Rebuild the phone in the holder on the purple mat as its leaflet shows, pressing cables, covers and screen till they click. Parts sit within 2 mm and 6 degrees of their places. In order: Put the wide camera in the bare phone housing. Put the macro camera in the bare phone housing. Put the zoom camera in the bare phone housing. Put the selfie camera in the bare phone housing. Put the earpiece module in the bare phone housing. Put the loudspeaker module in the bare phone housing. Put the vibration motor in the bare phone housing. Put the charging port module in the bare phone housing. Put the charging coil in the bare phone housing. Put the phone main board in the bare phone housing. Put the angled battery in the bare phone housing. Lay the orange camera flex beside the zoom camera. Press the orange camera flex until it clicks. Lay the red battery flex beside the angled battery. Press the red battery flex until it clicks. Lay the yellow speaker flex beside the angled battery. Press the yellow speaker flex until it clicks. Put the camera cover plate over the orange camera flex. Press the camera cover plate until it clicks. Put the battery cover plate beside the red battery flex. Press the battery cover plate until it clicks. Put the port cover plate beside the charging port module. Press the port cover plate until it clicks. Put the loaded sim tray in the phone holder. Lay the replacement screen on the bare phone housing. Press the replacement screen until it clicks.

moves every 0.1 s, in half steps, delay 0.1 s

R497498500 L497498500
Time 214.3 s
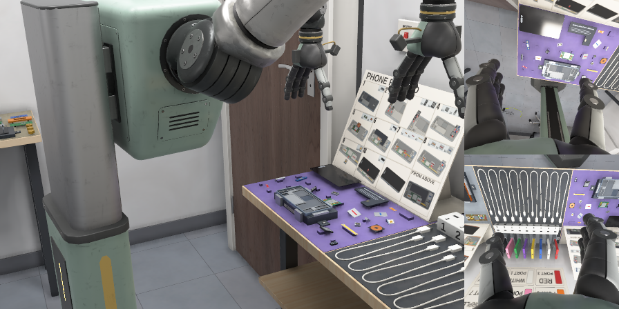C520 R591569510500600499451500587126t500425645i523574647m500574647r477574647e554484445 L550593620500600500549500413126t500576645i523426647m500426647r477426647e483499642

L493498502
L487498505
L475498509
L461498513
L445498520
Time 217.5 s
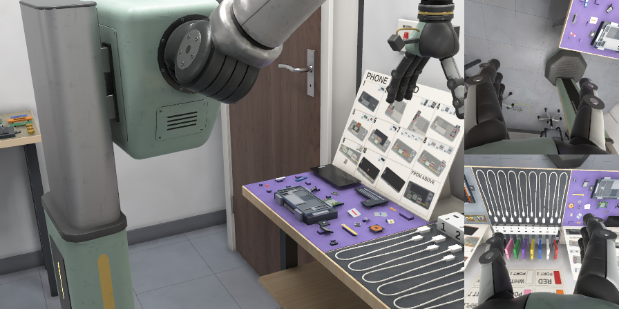C520 R589569511499600500452500588126t500425645i523574647m500574647r477574647e553484447 L492593644499600501548501412126t500576645i523426647m500426647r477426647e422511663

B501547490
B502556488
B502561487
B502563487
B502562487
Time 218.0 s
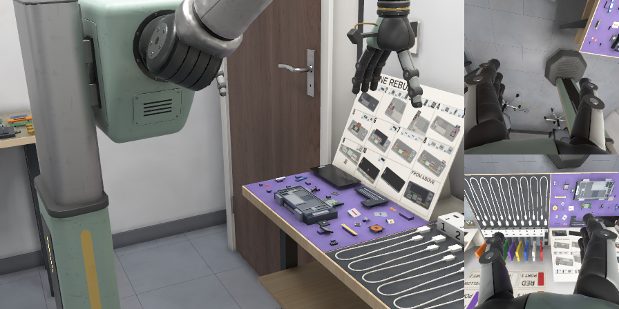C520 R575569533500600499455500590126t500425645i523574647m500574647r477574647e538484467 L483593670500600500544500410126t500576645i523426647m500426647r477426647e416512688

B502560487
L499498499 B502554488
B501547490
B501537492
B501526495
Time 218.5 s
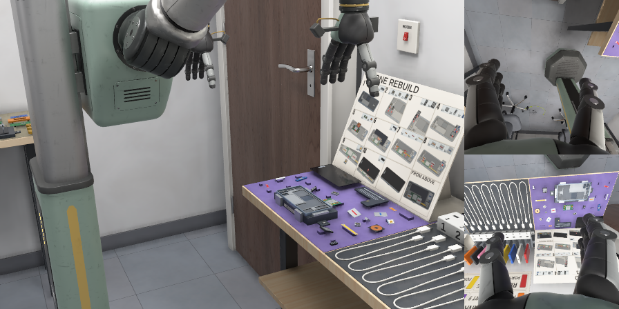C520 R562569554500600499459501591126t500425645i523574647m500574647r477574647e521484491 L476593695500600500540500408126t500576645i523426647m500426647r477426647e410512717

B500513497
hold
hold
hold
hold
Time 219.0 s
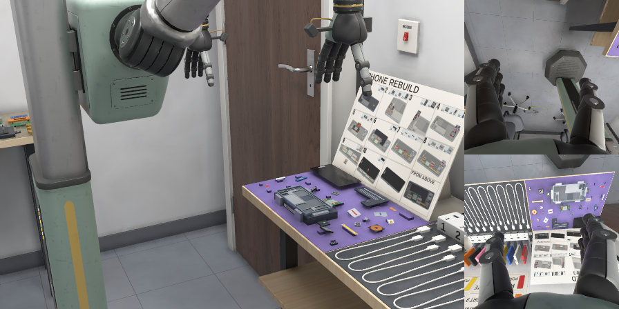C520 R561569556499600500460500592126t500425645i523574647m500574647r477574647e518484496 L476593698500600500539500408126t500576645i523426647m500426647r477426647e409511724

hold
hold
hold
hold
hold
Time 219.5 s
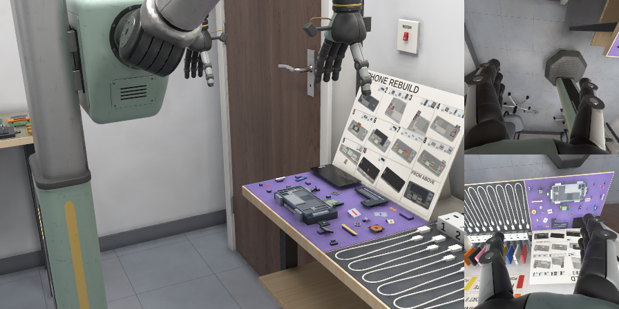C520 R560569557500600499460500592126t500425645i523574647m500574647r477574647e518484497 L475593699500600500539500408126t500576645i523426647m500426647r477426647e409512724

Ri500503499r500503499
Ri500511495r500511495
Ri500520489r500520489
Ri500519489r500519489
Ri500516489r500516489
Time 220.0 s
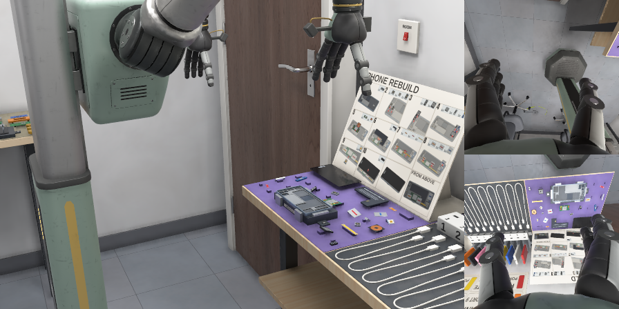C520 R560569557500600499460500592126t500425645i523588640m500574647r477588640e518484497 L476593699500600500539500408126t500576645i523426647m500426647r477426647e409512724

Ri500511491r500511491
Ri500507494r500507494
hold
hold
hold
R500498494
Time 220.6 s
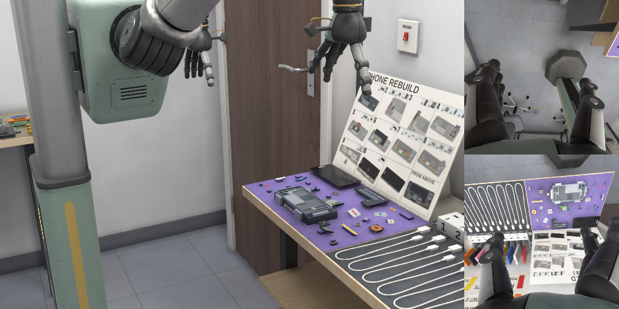C520 R561569557500600499460500592126t500424645i523602629m500574647r477602629e518484497 L476593699500600500539500408126t500576645i523426647m500426647r477426647e409512724

R500496489501502499500
R502496483501504499500
R504496476501506499500
R503494470503508497500e487500482
R505494466503510497500e481500477
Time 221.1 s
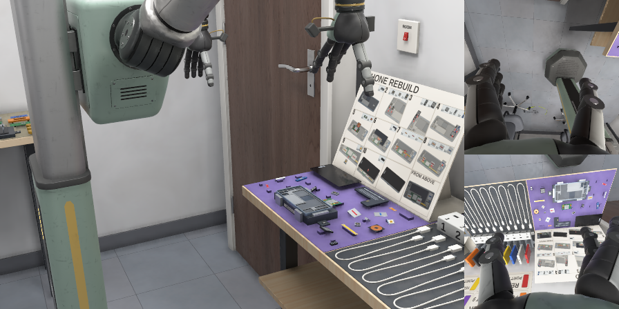C520 R562568553500600501463500593126t500424645i523602629m500574647r477602629e517484494 L476593699500600500539500408126t500576645i523426647m500426647r477426647e409512724

R504494460503510497500e481504474
R504496455504510496500e481508468
R504496452504512496500e478510462
R501498449506512497500e476512461
R498502449507512498500e473516458
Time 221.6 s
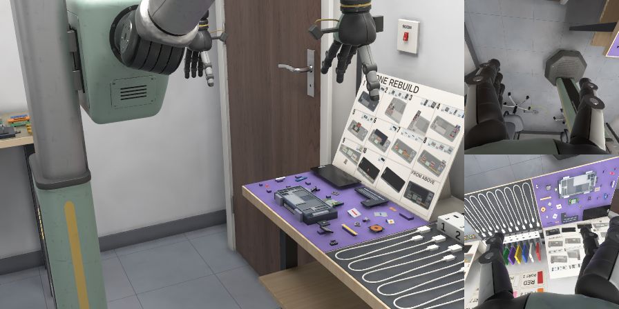C520 R563567542504600505473497596126t500424645i523602629m500574647r477602629e510486484 L476593699500600500539500408126t500576645i523426647m500426647r477426647e409511724

R497504448507514498500e472522457
R494508451510514498500e473530456
R492514454510514498500e472534454
R489520456511512500500e475536457
R487526461513510501500e477544457
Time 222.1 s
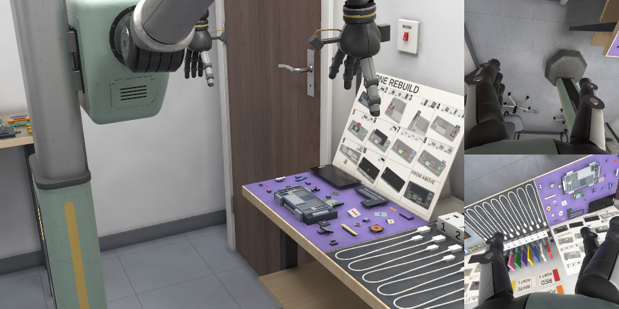C520 R562570529506599513486488598126t500424645i523602629m500574647r477602629e502494471 L476593698500600500539500408126t500576645i523426647m500426647r477426647e409512724

R485530469514510502500e479550458
R482534481514508502500e483556462
R483538492516506504500e488560466
R482540502516504504500e493562472
R482544513517502505500e498564476
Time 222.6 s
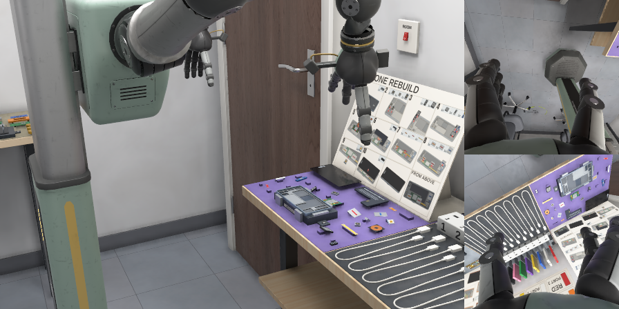C520 R559580523505596527494473596126t500424645i523602629m500574647r477602629e496509459 L476593698500600500539500408126t500576645i523426647m500426647r477426647e409512724

R482544525519502507500e505568483
R483546536517500508500e515572490
R485544549517498508500e521574492
R485542557519498509500e525572499
R485538566519498509500e533568509
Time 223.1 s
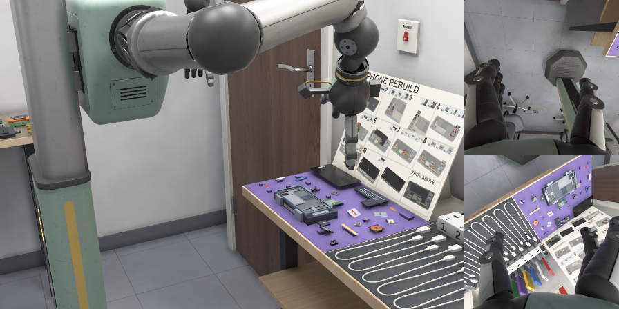C520 R555592533499590543496457590126t500424645i523602629m500574647r477602629e498528455 L476593698500600500539500408126t500576645i523426647m500426647r477426647e409512724

R484534575516496509500
R484528581514492511500e546556521
R481526584513490510500e550546528
R479520587510488507500e552542535
R474518586506488508500e556534542
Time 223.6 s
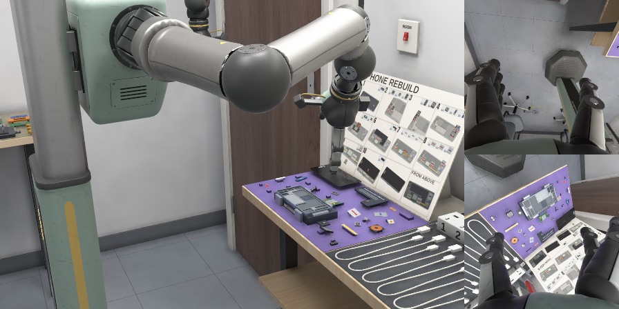C520 R550601555487583555495445583126t500424645i523602629m500574647r477602629e509544460 L476593698500600500539500408126t500576645i523426647m500426647r477426647e409511724

R473514584504486507500e558522546
R473510581502484504500e555510549
R471510574499484501500e554500551
R471510569496484502500e555490555
R472508559493484499500e550486555
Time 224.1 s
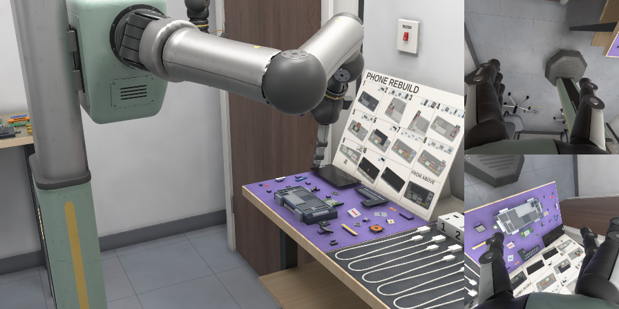C520 R543605577475581553486443581126t500424645i523602629m500574647r477602629e524549472 L476593698500600500539500408126t500576645i523426647m500426647r477426647e409511724

R475506550490486496500e548476557
R476508540489486495500e543464554
R481510532487486493500e540460554
R485510525486488492500e534456551
R491508516484490491500e528452551
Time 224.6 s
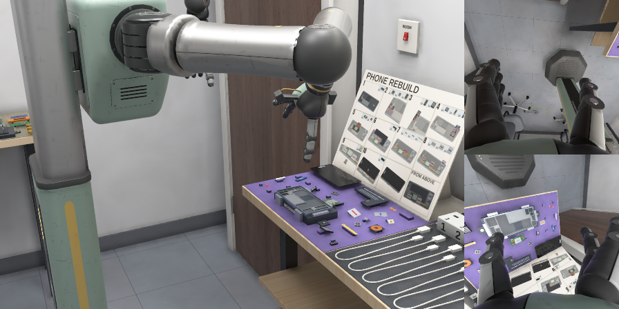C520 R537607589472587540473453584126t500424645i523602629m500574647r477602629e536541487 L476593699500600500539500408126t500576645i523426647m500426647r477426647e409511724

R496508507483492489500e523450549
R501506501483494489500e518446545
R505506494483494489500e513448542
R511504491484496488500e508448541
R514504485483496486500e505448538
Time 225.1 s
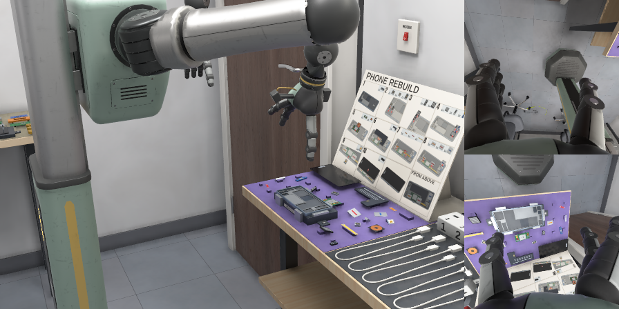C520 R538610590479595524463470588126t500424645i523602629m500574647r477602629e542527500 L476593699500600500539500408126t500576645i523426647m500426647r477426647e409511724

R516500483483498486500e502452535
R518498481485500486500e498454531
R521496481487500488500e495454528
R519496480488500489500e494458527
R519496480488502489500e494464524
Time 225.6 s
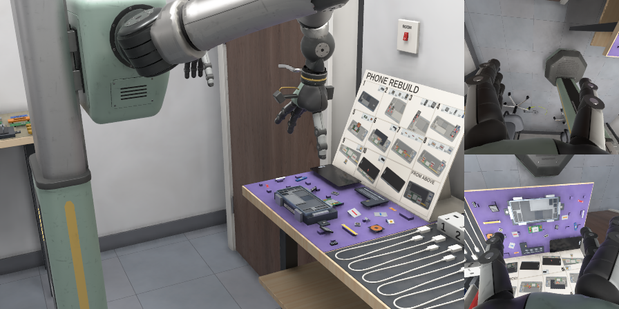C520 R543610585490599510460487591126t500424645i523602629m500574647r477602629e542514508 L476593699500600500539500408126t500576645i523426647m500426647r477426647e409511724

R518494481490502490500e495470520
R516494483491500492500e495474517
R515494484493500493500e495478514
R510494487494502495500e495482511
R507494490497502494500e496488507
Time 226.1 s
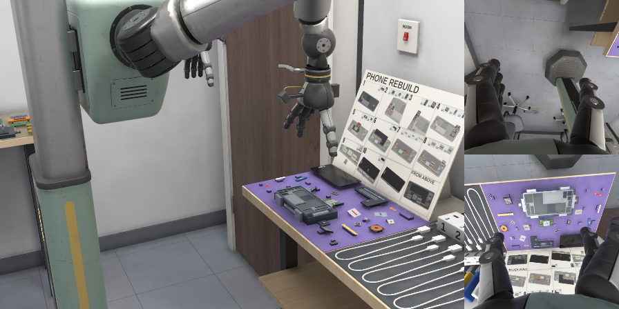C520 R548609580498600501460498592126t500424645i523602629m500574647r477602629e540506513 L476593699500600500539500408126t500576645i523426647m500426647r477426647e409512724

hold
R501498496499500499500
hold
hold
hold
hold
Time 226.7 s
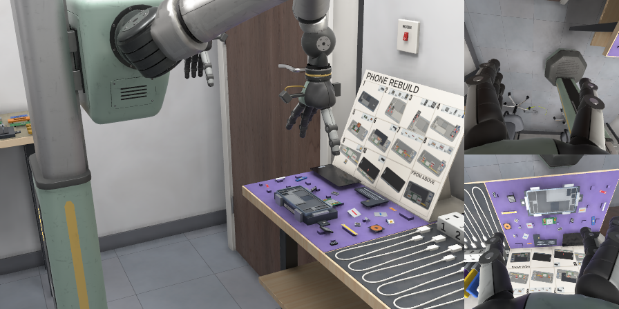C520 R549609579500600500461500592126t500424645i523602629m500574647r477602629e539504513 L476593699500600500539500408126t500576645i523426647m500426647r477426647e408512724

hold
R497498497
hold
R497498497
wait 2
R505516491503506500500t500503500m500497500e508524491
R518532481504512501500t500506500m500494500e512546476
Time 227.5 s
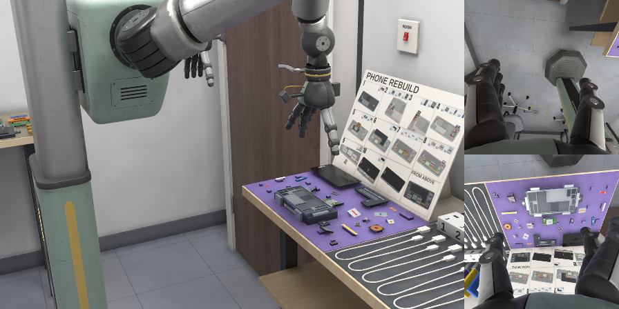C520 R549609579500600500461500592126t500425645i523602629m500574647r477602629e539504513 L476593699500600500539500408126t500576645i523426647m500426647r477426647e408512724

R534542464506522503500t500509500m500491500
R549544450509530503500t500510500m500491500e501558441
R555548445511536502500t500510500m500490500e497568434
R553556443513536501500t500508500m500490500e491560439
R548562452510532498500t500506499m500489499e492550454
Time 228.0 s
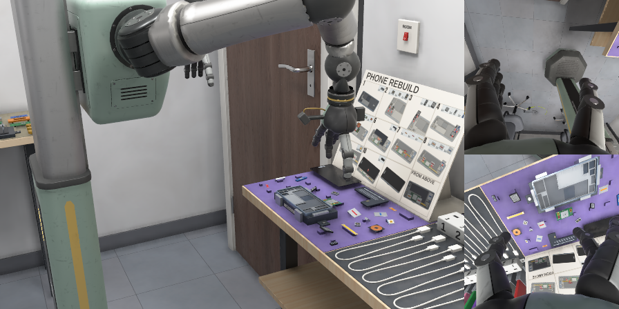C520 R561622568498600508486492599104t500438646i523602629m500559647r477602629e540518500 L476593699500600500539500408126t500576645i523426647m500426647r477426647e408512724

R538566459507528498500t500506499m500489499e495560465
R527566471506520500500t500506499m500489499
R519564480504512498500t500507500m500489495
R511556488503508497500t500508500m500489491
R504550493t500509499m500490487
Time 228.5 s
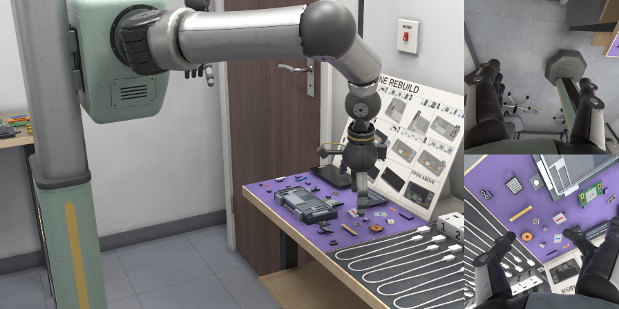C520 R570640560501599514506486599077t500447645i523602629m500541643r477602629e539532492 L476593698500600500539500408126t500576645i523426647m500426647r477426647e408511724

R500540497501502499500t500509496m500491489
R500530500t500509493m500491493
R499514499t500509490m500490497
R499502499500500500500t500510488m500490500
R499498499t500510490m500489500
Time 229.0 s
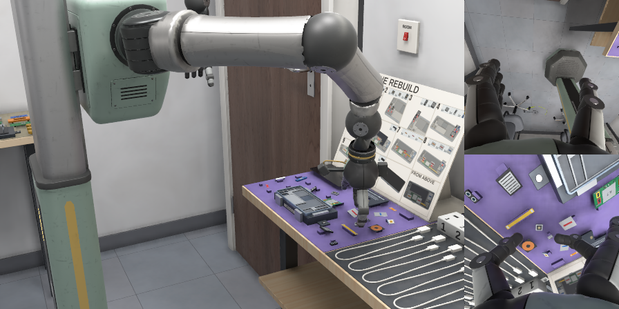C520 R570648559501599514508486599047t500461637i523602629m500525630r477602629e540537493 L476593699500600500539500408126t500576645i523426647m500426647r477426647e409511724

Rt500509494m500495500
Rt500507498m500496500
Rt500506500
Rt500506501
Rt500506501
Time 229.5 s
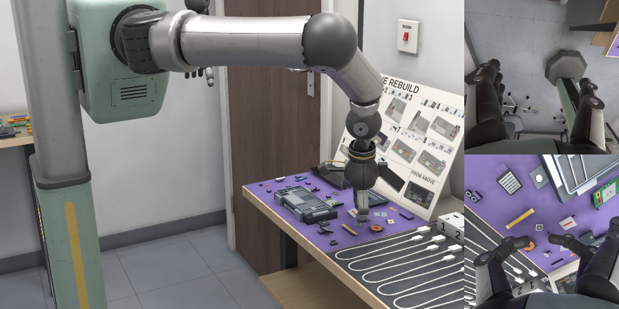C520 R570648559501599514508486599026t500473629i523602629m500517631r477602629e540537493 L476593699500600500539500408126t500576645i523426647m500426647r477426647e409511724

Rt500505500
Rt500505500
Rt500500499m500498499
Rt500504497i500498502m500492496r500498502
Rt500502500i500501500m500499500r500501500
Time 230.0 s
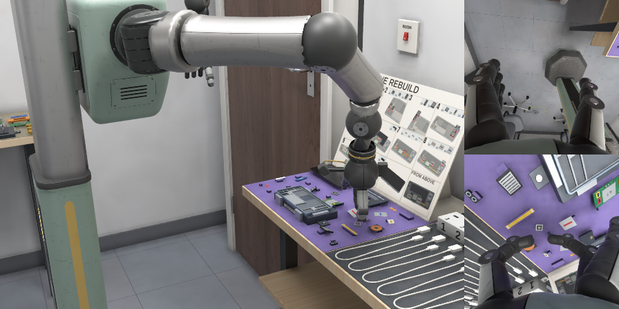C520 R570648559501599514508486599019t500479629i523602629m500516630r477602629e540537493 L476593699500600500539500408126t500576645i523426647m500426647r477426647e409511724

Rt500502499i500500501m500498499r500500501
Rt500501501i500500499m500504502r500500499
hold
R499502499i500501499r500501499
R499512499
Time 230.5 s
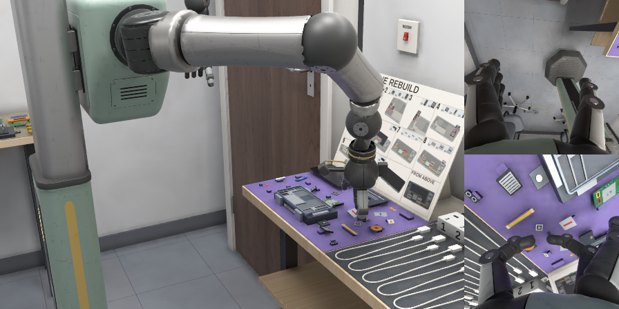C520 R570648559501599514508486599017t500481629i523601629m500516630r477601629e540537493 L476593699500600500539500408126t500576645i523426647m500426647r477426647e409511724

R499522499
R497526500
R497526500
R497520500e503520506
R499514499e501522501
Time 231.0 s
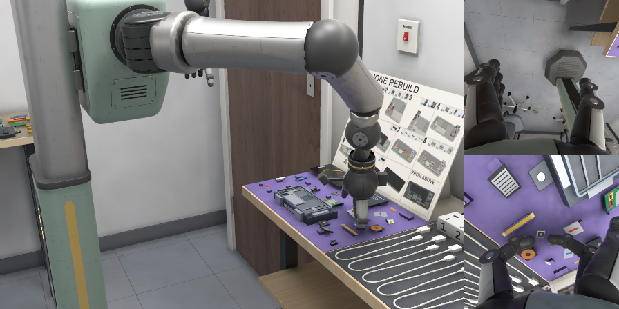C520 R570655560501599514508486599017t500481629i523603629m500516631r477603629e541540495 L476593699500600500539500408126t500576645i523426647m500426647r477426647e409511724

Re499514499
hold
hold
hold
Rt500503500m500498500
Rt500505500m500495500
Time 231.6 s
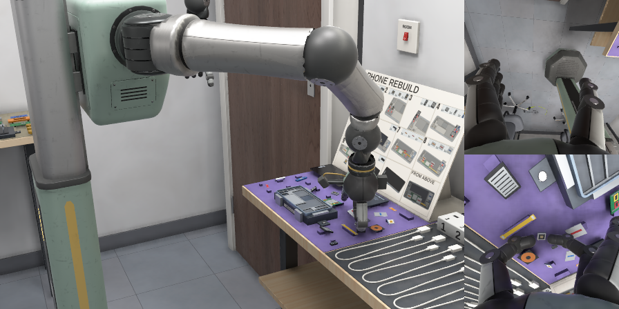C520 R570656559501599514508486599017t500482629i523602629m500516631r477602629e540543494 L476593699500600500539500408126t500576645i523426647m500426647r477426647e408512724

Rt500505500m500495500
Rt500504500m500495500
Rt500503500m500495500
Rt500499500m500499500
Rt500500499i500498502m500497498r500498502
